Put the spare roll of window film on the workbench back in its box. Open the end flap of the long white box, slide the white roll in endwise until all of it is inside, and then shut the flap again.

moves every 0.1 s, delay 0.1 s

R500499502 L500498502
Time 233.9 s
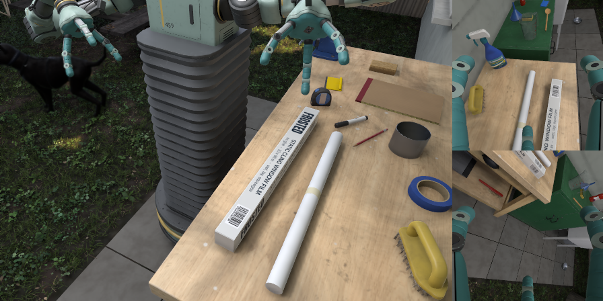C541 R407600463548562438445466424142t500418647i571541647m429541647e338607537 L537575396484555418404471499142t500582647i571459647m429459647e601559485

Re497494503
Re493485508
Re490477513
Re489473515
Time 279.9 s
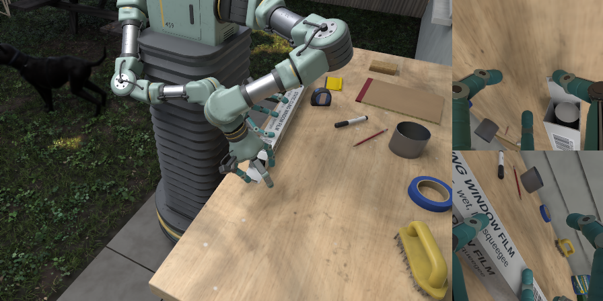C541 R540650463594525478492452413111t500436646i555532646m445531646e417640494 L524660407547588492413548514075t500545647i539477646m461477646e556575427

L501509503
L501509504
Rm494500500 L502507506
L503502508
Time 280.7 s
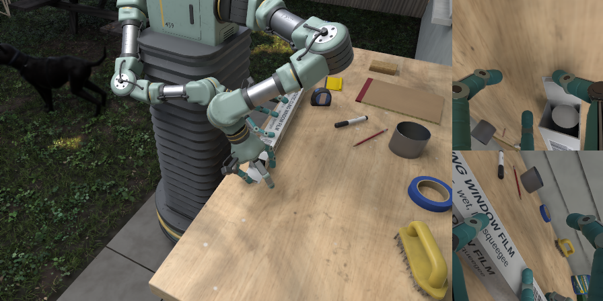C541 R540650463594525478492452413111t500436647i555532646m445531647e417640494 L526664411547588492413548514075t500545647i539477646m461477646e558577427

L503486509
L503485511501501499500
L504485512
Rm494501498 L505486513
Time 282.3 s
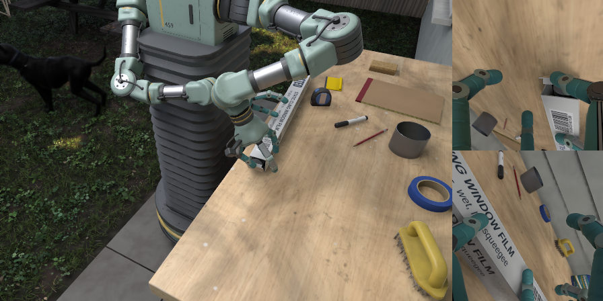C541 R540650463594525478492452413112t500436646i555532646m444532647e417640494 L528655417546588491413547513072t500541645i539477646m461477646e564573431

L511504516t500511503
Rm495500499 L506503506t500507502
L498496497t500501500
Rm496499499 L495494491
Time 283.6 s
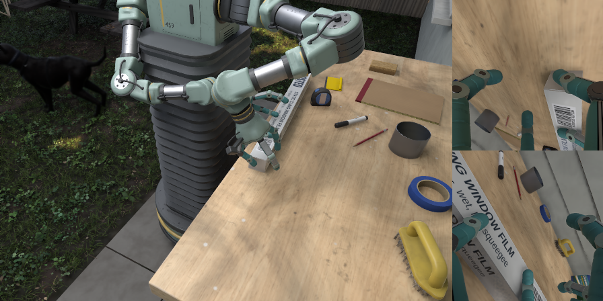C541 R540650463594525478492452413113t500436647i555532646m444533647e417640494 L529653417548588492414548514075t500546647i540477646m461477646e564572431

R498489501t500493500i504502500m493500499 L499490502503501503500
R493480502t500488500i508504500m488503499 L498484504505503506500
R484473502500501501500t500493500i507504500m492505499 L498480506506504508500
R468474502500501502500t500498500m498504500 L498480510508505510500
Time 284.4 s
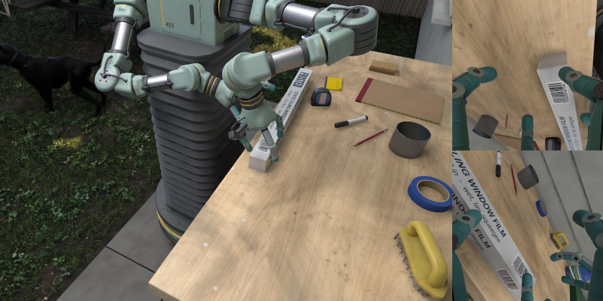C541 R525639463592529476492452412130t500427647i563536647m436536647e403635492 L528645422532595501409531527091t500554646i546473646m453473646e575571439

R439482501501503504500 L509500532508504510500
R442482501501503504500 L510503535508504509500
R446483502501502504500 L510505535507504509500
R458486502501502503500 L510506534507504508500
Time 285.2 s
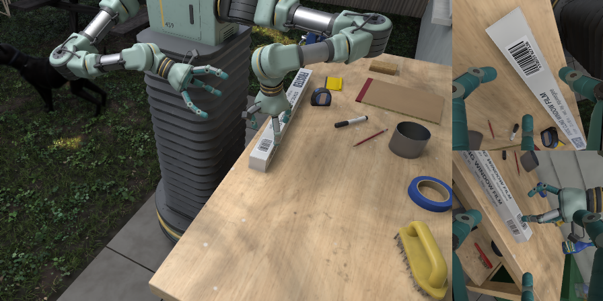C541 R490630463588537471490454412130t500427647i563536647m437536647e372620497 L534647444512598516409505540091t500554646i546473646m453473646e592582459

hold
hold
hold
hold
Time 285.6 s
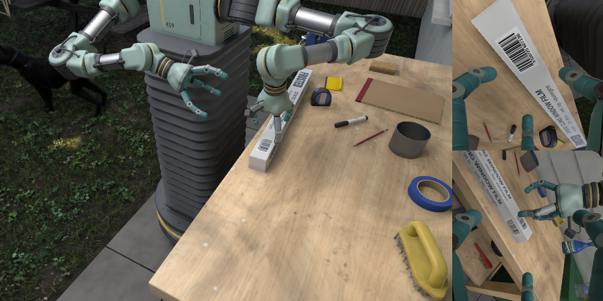C541 R490630462588537471491454412130t500427647i563536647m437536647e371619497 L535648446509598518409501541091t500554646i546473646m453473646e594583462

L501504503
L502510504
R500499502 L503517505
L503521506
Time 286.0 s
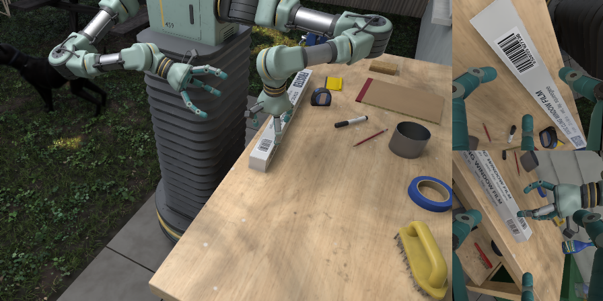C541 R490630462588537471491454412130t500427647i563536647m437536647e371619497 L535649447510598518409501541091t500554646i546473646m453473646e594583462

L503522506500500499500
L502520506
L501518505
L501517505
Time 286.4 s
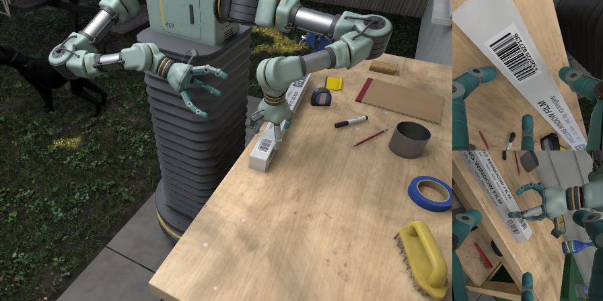C541 R490630463588537471491454412130t500427647i563536647m437536647e371620497 L536657448510598519409502541091t500554646i546473646m453473646e594584462

L501515505
L501513505
L501508503
hold
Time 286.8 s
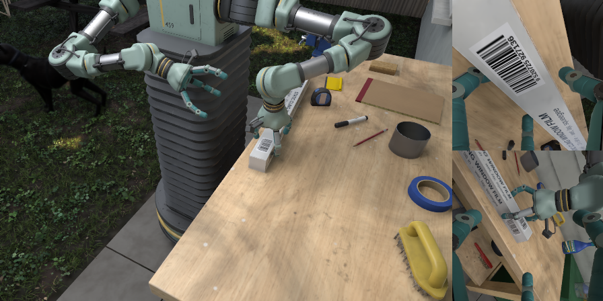C541 R490630462588537471491454412130t500427647i563536647m437536647e371620497 L537663449511598519409502541091t500554646i546473646m453473646e593584461

hold
Lt500495500i496502500m504503500
Lt500487500i489506500m511506500
hold
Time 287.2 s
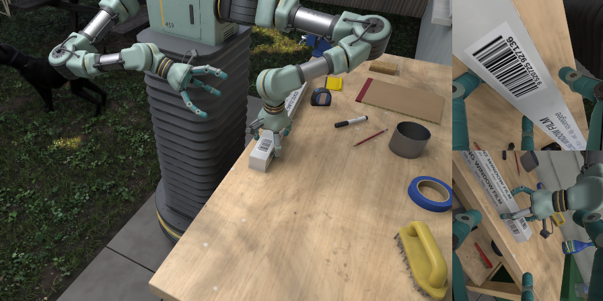C541 R490630463588537471491454412130t500427647i563536647m437536647e371620497 L537665449511598519409502541090t500553646i546473646m454473646e593584461

Lt500489500i490506500m510506500
Lt500498500i497502500m504502500
Lt500492499i490507498m510506498
Lt500486497i482511495m518511495
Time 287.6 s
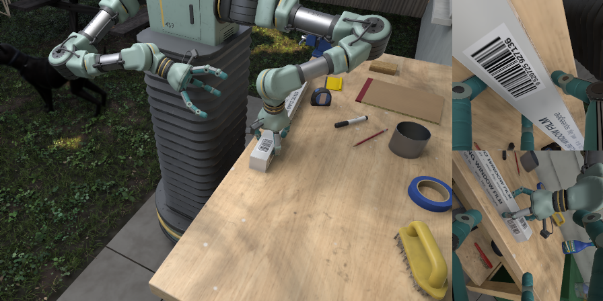C541 R490630463588537471491454412130t500427647i563536647m437536647e371620497 L537665449510598519409502541070t500543647i537478647m463478646e593584461

Lt500485496i482511494m518511495
Lt500479495i482513494m518513495
Lt500478495i486513495m514513495
Li487514495m513514495
Lt500480495m512515495
hold
Li488515495m511515495
L499498501
L497497495i489516495m511516495
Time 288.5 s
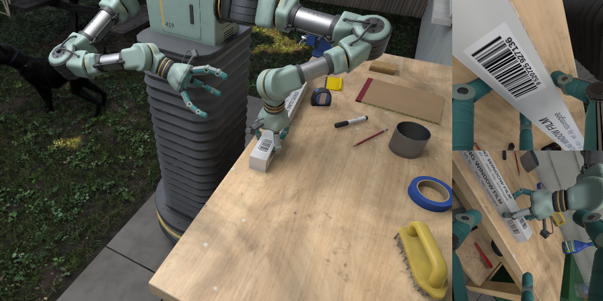C541 R490630462588537471491454412130t500427647i563536647m437536647e371620497 L537665449510598519409502541059t500542646i529480645m471480645e593584461

L495496488
L490496476
L486496467i490516495m510516495
Re501499499 L481496459e476493468
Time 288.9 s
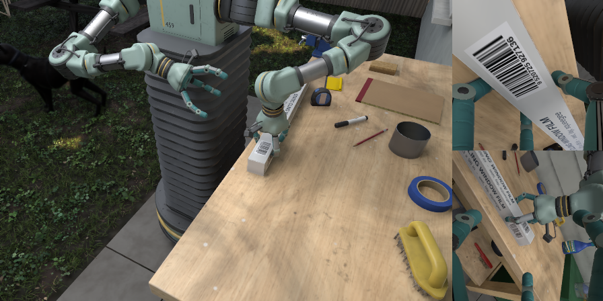C541 R490630463588537471491454412130t500427647i563536647m437536647e371620497 L535664444510598519409502541059t500543647i529481645m471481645e591583457

L479497456e473495467
L478497456e472495466
L478496455i491516496m509517496
L478496455
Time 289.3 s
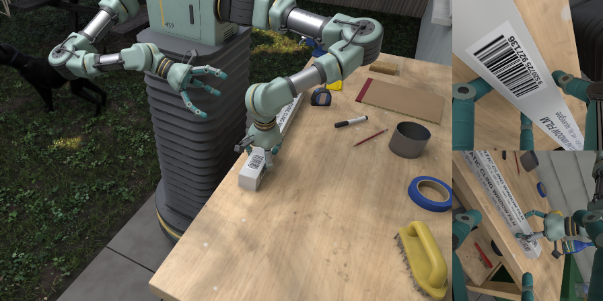C541 R490630462588537471491454412130t500427647i563536647m437536647e371619497 L528664428511598519409502541059t500543647i530481645m471481645e582580446

L478497455
L480498456499501500500i492515496m508517495
L483497458
L487497464499502500500i493515496m507516495
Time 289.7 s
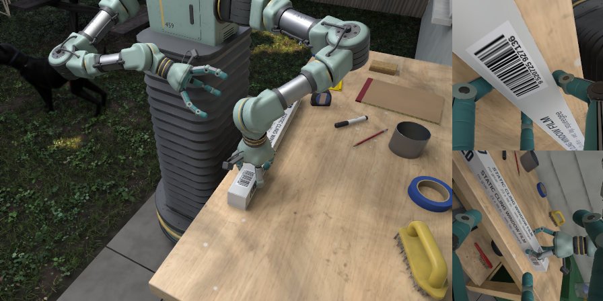C541 R490630462588537471491454412130t500427647i563536647m437536647e371620497 L520664411511598519409502542059t500544647i530482646m470482646e571579435

L491497471499502500500i484510494m517510494
L494498476499502501500
L495498478499503501500
L496498478499503500500t500480495i487513494m512512494
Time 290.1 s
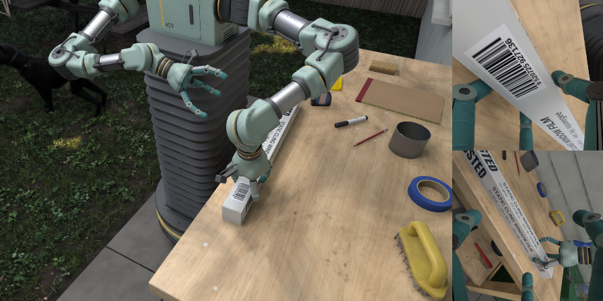C541 R490630462588537471491454412130t500427647i563536647m437536647e372620497 L517664400511598518410502544057t500543647i527480646m473481646e563578430

L496498477499503500500t500483496i491513496m508511496
L497498477499503500500t500485497i495512497m504509497
L498498477500504500500t500486497i497511497m503507498
L498497478500504500500t500487498i498511498
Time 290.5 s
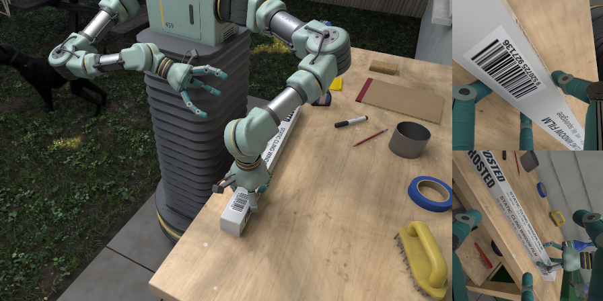C541 R490630462588537471491454412130t500427647i563536647m437536647e372620497 L516664392511598517412502547057t500543647i527479646m473482645e557579427

L498498478499504500500t500486497i497512497
L498498480499504500500t500484496i495514496m507508497
L498498484499504500500t500482496i494515496m508508497
L499497491i494516496m509508497
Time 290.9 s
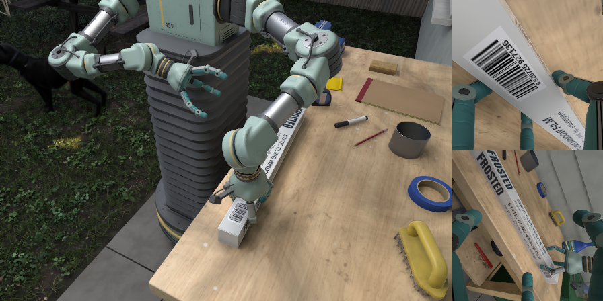C541 R490630462588537471491454412130t500427647i563536647m437536647e372620497 L515665383512598517414501550058t500544647i527479645m472482645e551579424

Lt500481496i493517496m510508497
hold
Li494517496m509508497
Lt500482496i496516496m507507497
L499498501500500499500t500487497i495508497m505505498
Lt500495499i499504499m502502499
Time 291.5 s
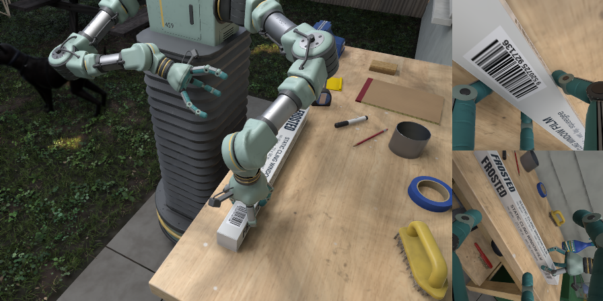C541 R490630462588537471491454412130t500427647i563536647m437536647e372620497 L515665382512598517414502551057t500544647i527480646m473483645e549579423

L499498502500501500500t500501500i501500500m499500500
Lt500502500i502499500m498500500
Lt500503500i503499500m497499500
Lt500504500i504499500m496498500
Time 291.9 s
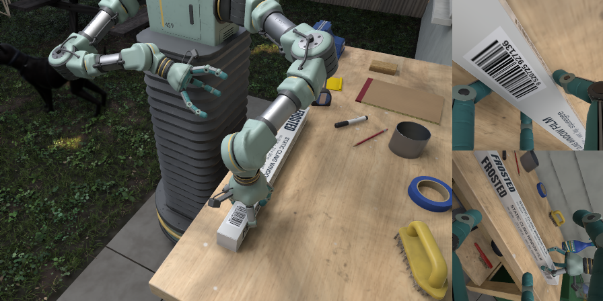C541 R490630462588537471491454412130t500427647i563536647m437536647e372620497 L515665382512598517414502551061t500546647i527478646m471481646e549580423

Lt500510500i517495500m485492500
Lt500507500i519494500m486494501
Lt500502500i516496500
Lt500497500i505500500
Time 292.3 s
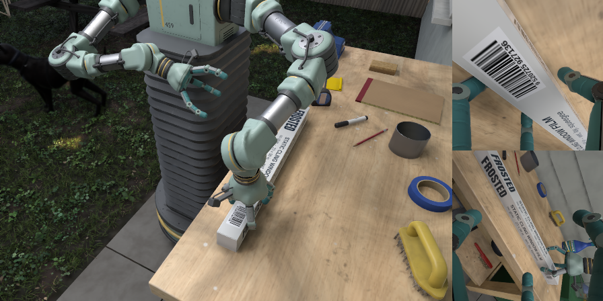C541 R490630462588537471491454412130t500427647i563536647m437536647e372620497 L515664382512598517414502552082t500554647i540474646m460476646e549579423

L500497501t500502500i504499501m494497500
L500492501t500505500i504498501m493496500
L500485501
L499475501i502499500m497498500
